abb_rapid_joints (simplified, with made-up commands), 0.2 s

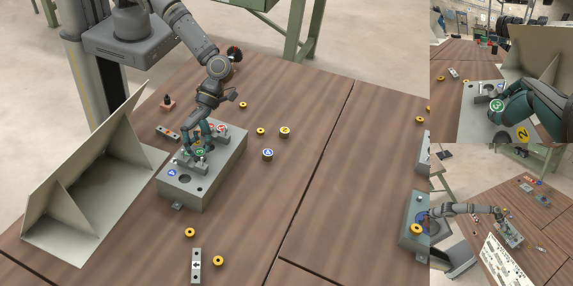R joints 35 65 17 51 109 -61 -33, 564 -405 944, 43 -36 -83, -64 -77 0, 15, tips 13 20 104, 13 59 105, 5 38 53. Torso joints 593. Base. Camera 907 -983 1635, -33 63 -70, 89 46 0
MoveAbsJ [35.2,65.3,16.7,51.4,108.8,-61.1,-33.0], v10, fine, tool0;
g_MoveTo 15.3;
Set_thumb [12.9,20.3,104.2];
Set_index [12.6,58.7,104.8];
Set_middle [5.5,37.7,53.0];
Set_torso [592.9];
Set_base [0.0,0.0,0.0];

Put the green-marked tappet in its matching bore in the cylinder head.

MoveAbsJ [35.0,66.0,16.5,51.2,108.6,-60.8,-32.5], v30, fine, tool0;
g_MoveTo 0.5;
Set_thumb [13.0,27.8,102.7];
Set_index [13.7,49.9,102.9];
Set_middle [5.5,37.8,52.9];
